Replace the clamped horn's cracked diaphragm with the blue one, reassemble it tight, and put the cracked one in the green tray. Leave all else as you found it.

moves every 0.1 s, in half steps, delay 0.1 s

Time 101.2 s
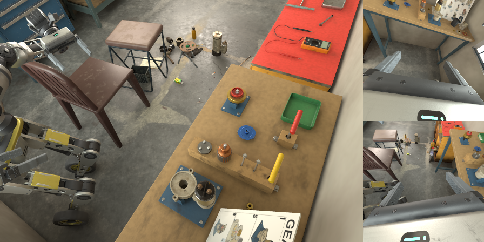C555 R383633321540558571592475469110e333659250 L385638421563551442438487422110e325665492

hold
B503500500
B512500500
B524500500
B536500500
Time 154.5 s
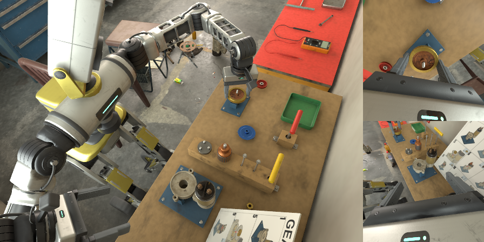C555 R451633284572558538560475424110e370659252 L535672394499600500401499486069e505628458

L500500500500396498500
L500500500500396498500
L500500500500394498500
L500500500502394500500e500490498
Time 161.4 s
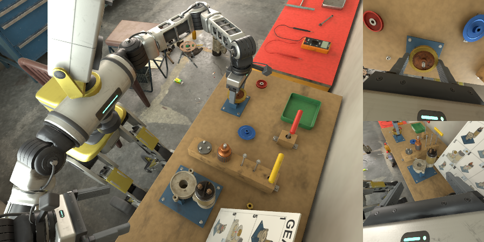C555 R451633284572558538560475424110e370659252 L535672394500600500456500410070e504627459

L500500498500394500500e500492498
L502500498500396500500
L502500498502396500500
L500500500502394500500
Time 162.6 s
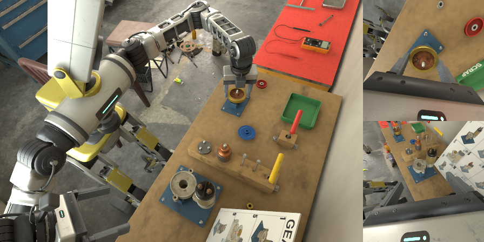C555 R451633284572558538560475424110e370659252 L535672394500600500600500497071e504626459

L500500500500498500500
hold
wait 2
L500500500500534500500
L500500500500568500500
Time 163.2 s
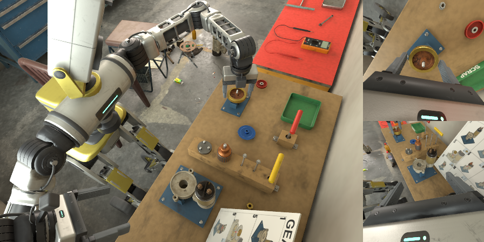C555 R451633284572558538560475424110e370659252 L535672394500600500600500499080e504626459

L500500500500588500500
L500500500500600500500
L500500500500604500500e500496498
L502500500500604500500
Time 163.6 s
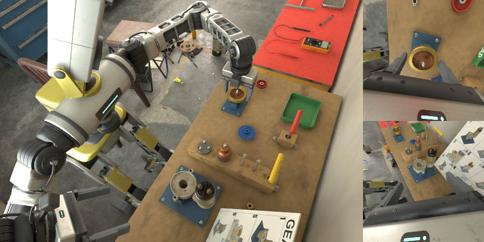C555 R451633284572558538560475424110e370659252 L535672394500600500581500441080e504627459

L500500500500606500500
L500500500500606500500
L500500500500606500500
L500500500500606500500
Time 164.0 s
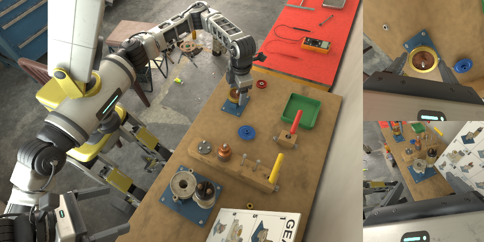C555 R451633284572558538560475424110e370659252 L535672394500600500514500401080e504627459

L500500500500606500500e500494498
L500500500500606500500
L500500500500604500500
L500502500500604500500
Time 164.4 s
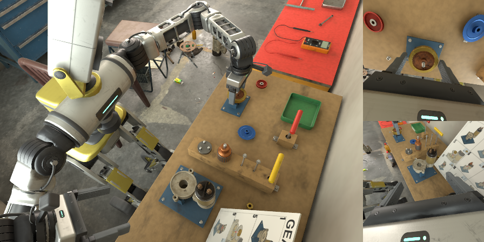C555 R451633284572558538560475424110e370659252 L535672394500600500438500421080e504626459

L500500500500606500500
L500498500500606500500
L500500500500606500500
L500500500500606500500e500494498
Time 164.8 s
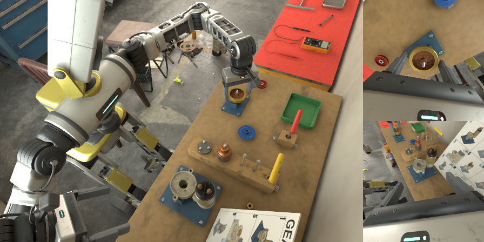C555 R451633284572558538560475424110e370659252 L535672394500600500401500489080e505628458

L500500500500606500500
L500500500500604500500
L500500500500604500500
L500500500500604500500
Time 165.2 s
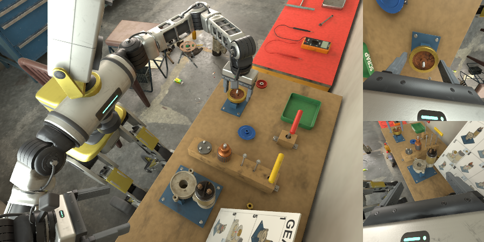C555 R451633284572558538560475424110e370659252 L535672394500600500423500563080e504627458

L500500500500590500500
L500500500500572500500
L500500500500550500500
L500500500500532500500
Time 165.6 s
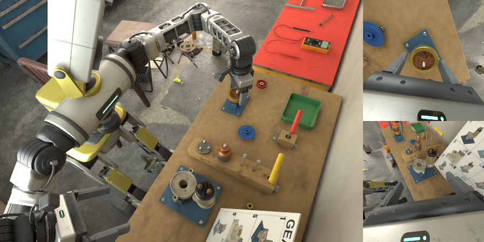C555 R451633284572558538560475424110e370659252 L535672394500600500479500598080e505628459

hold
L500500500502504500500
hold
L500500500500500500460
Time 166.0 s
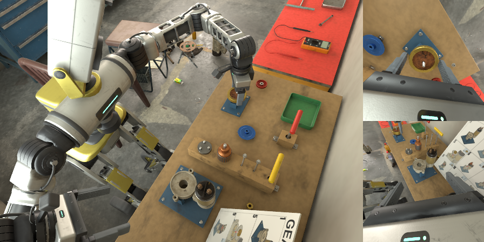C555 R451633284572558538560475424110e370659252 L535672394500600500494500600080e505628458

L500500500500498500460
L500500498498500500460
L500500498500500500490
L500500498500482500490
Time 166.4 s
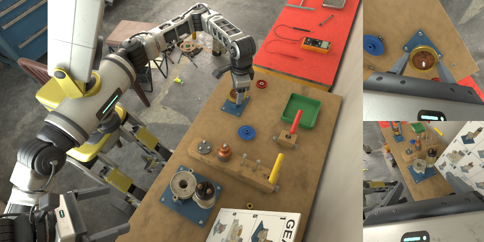C555 R451633284572558538560475424110e370659252 L535672394500600500494500600070e505628458

L500500498498450500490e498490502
L500498498498422500500
L500498498498406500500
L500498498498398500500
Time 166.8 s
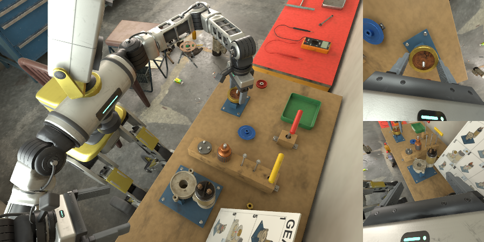C555 R451633284572558538560475424110e370659252 L535672394500600501461500592070e505627458

L500496498498396500500
L500496498498394500500
L500496498500394498500
L500496498500394498500
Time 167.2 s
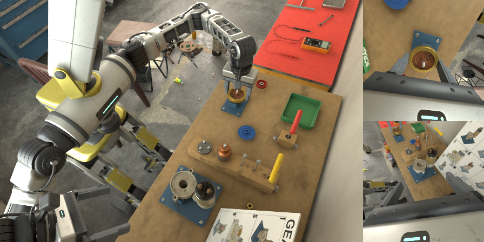C555 R451633284572558538560475424110e370659252 L535672394500600500407499538070e505628458

L500496498498394498500e497494504
L500496498498394498500
L500496498500396498500
L502496498500396498500
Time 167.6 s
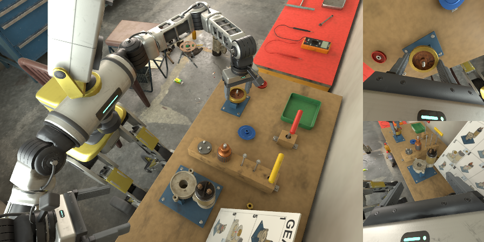C555 R451633284572558538560475424110e370659252 L535672394499600500408499460070e505627458

L502496498500394498500
L502496498500394498500e500492498
L502496498500394498500
L502496498502394498500
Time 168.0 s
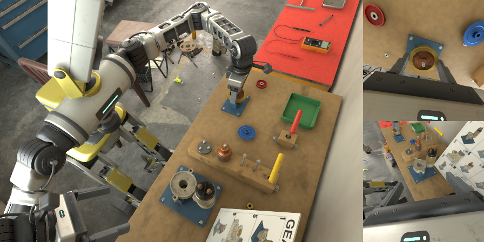C555 R451633284572558538560475424110e370659252 L535672394499600500464499407070e504627459

L502496498502394498500
L502496498502394498500
L502496500502394498500
L502496500502396498500e500490498
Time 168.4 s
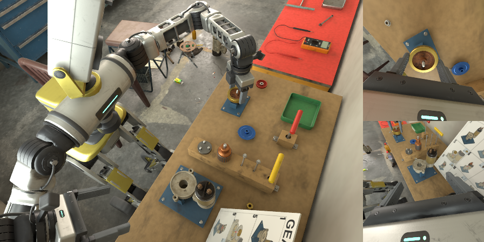C555 R451633284572558538560475424110e370659252 L535672394500600499542499409070e504627459

L502496500502396500500
L502496498502402500500
L502496498502416500500
L500498500500438500500
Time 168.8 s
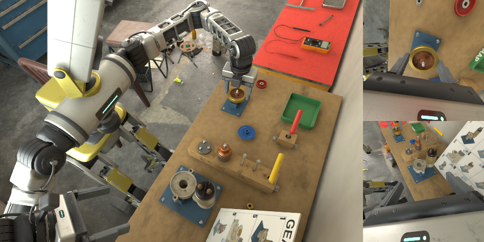C555 R451633284572558538560475424110e370659252 L535671394500600500593500464070e504626459

L500498500498460500500
L500498500500478500500
hold
hold
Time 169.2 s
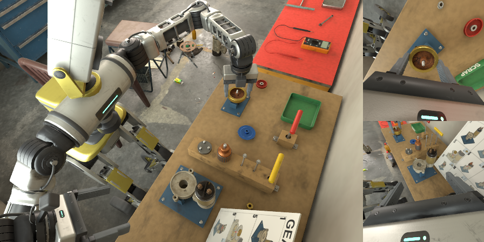C555 R451633284572558538560475424110e370659252 L535671394500600500600500498070e504626458

L500486500500500500500
L500470500
L500456500
L496452497500506500500
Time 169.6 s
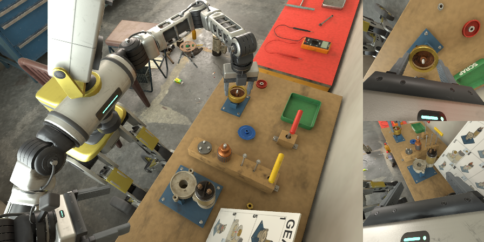C555 R451633284572558538560475424110e370659252 L535668394500600500600500498070e505625458

L481456480500522500500
L462466463500538500500
L444480447500546500500e513480474
L436494440500548500500
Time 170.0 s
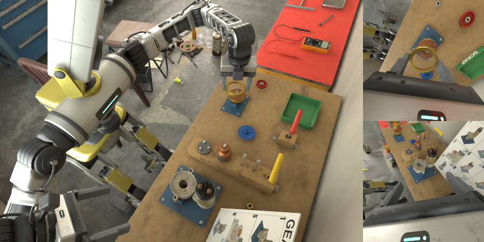C555 R451633284572558538560475424110e370659252 L531659390500600500599500483070e506622455

L434506437500550500500
L437522442500554502500
L450544452500556502500
L462564465500556500500
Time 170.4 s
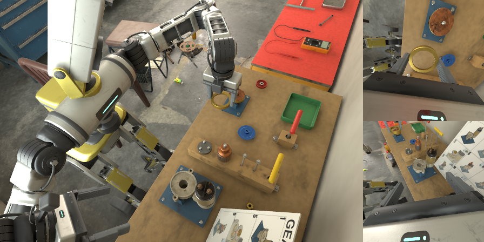C555 R451633284572558538560475424110e370659252 L517660377500600500585500447070e510620447

L475576479500552500500
L488578490500546502500
L495566495500530502500
L498550498498514500500
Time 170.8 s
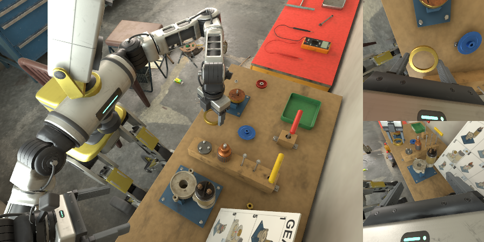C555 R451633284572558538560475424110e370659252 L511676371500600501557501418070e513626443

L500532500
L502518502
L500510500
hold
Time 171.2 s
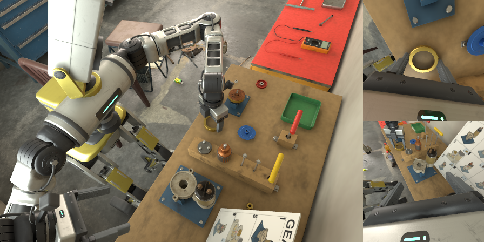C555 R451633284572558538560475424110e370659252 L511684371500600500552500415070e513630443

L500502500
hold
hold
L500502500502500500511
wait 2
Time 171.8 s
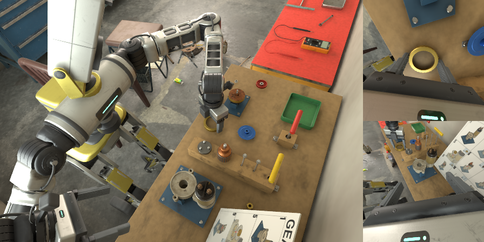C555 R451633284572558538560475424110e370659252 L511684371500600500552500415081e513630443

hold
L500492500
L500476500
L502452500498506498500e498474502
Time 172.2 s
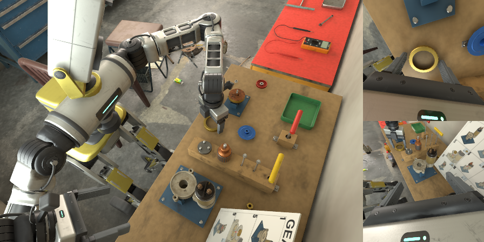C555 R451633284572558538560475424110e370659252 L511683371500600500552500415081e513630443

L504432503497518491500
L508420510498532487500
L519416518501540484500
L535428531501544482460
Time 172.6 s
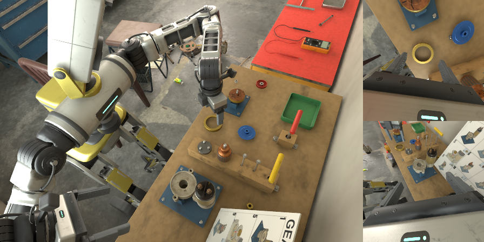C555 R451633284572558538560475424110e370659252 L512668372507600498536496407081e512624444

L551448546501546482460
L565470558503544482465
L572490564503540482500
L568508563505538483500
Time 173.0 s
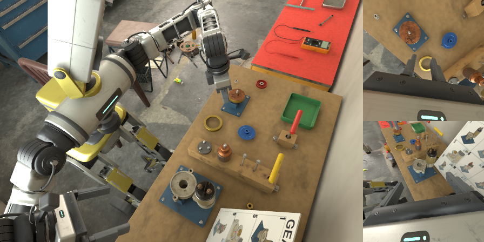C555 R451633284572558538560475424110e370659252 L524658383520598495503494400032e507622454

L563522558507540481500
L546536541507532485500
L519546520503518492500
L503542505
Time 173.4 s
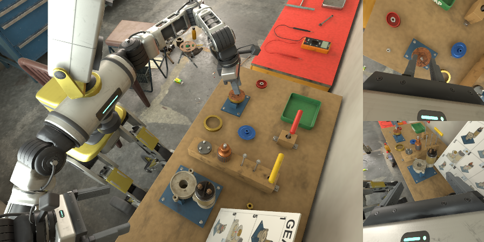C555 R451633284572558538560475424110e370659252 L536664394529595493478499402032e500626464

L500528500500502498500
L500514498
L500506498
L500504500500498500478
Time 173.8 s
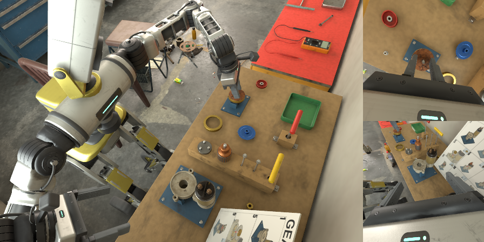C555 R451633284572558538560475424110e370659252 L536669394530595492476500403032e499628466

hold
L500500500500500500500
hold
hold
L500500500500500500494
L500500500500500500504
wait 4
L500482500e500488498
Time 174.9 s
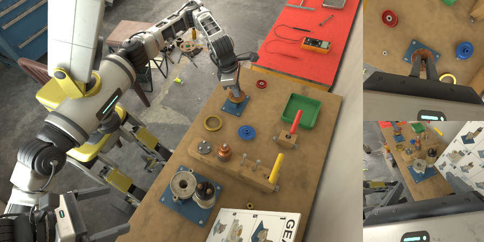C555 R451633284572558538560475424110e370659252 L536669394530595493476500403014e499628466

L500466500
L504452499
L517450497
L555460489
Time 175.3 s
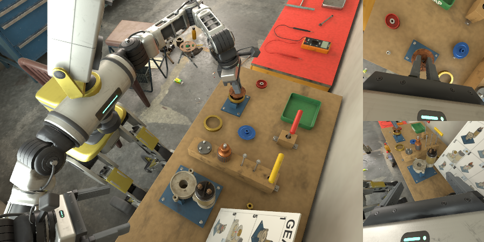C555 R451633284572558538560475424110e370659252 L536663394530595493476500403014e499626465

L593474482
L613490479500498500500
L618498478
L618500478e537488431
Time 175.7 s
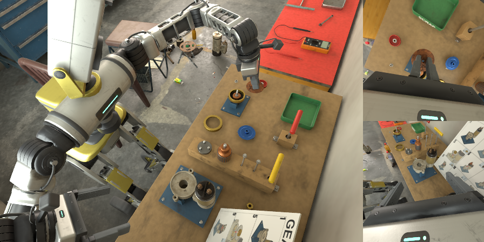C555 R451633284572558538560475424110e370659252 L554657390529595493477500403014e506624456

L617502480e534484425
L613506481
L607516480500498498500
L588546483
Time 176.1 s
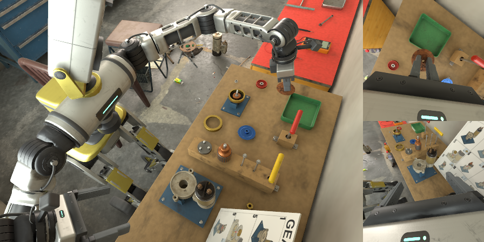C555 R451633284572558538560475424110e370659252 L579657386529595493477499403014e513621440

L567576488
L540576495
L514558499
L502532500500500498500
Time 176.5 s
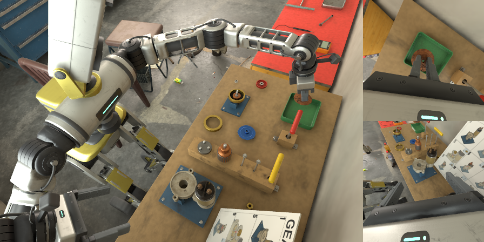C555 R451633284572558538560475424110e370659252 L594670383529595493478500402014e517626425

hold
L500502500
hold
hold
L500508500
